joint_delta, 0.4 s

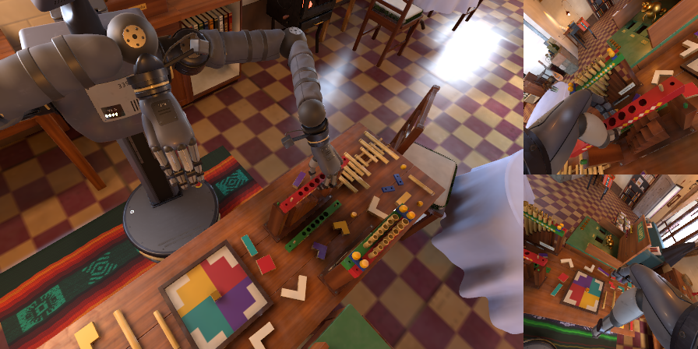R joints 124 7 -82 98 -92 98 -89, 435 79 1265, 0 0 -100, 100 0 0, 96, tips 15 -12 123, 21 106 124, 4 106 125, -13 107 122, -28 104 102. L joints 52 83 -52 112 62 -62 44, 510 433 1014, 0 -1 -100, -98 -19 0, 21, tips 15 -29 124, 24 -65 125, 6 -65 125, -10 -42 56, -22 -42 51. Torso joints 726. Base. Camera 777 20 1730, -43 32 -84, 49 87 8

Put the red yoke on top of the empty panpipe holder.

R500500500499500500500500 L497501498498495506501485t502482495i499509497m500508497r500500500l500500500
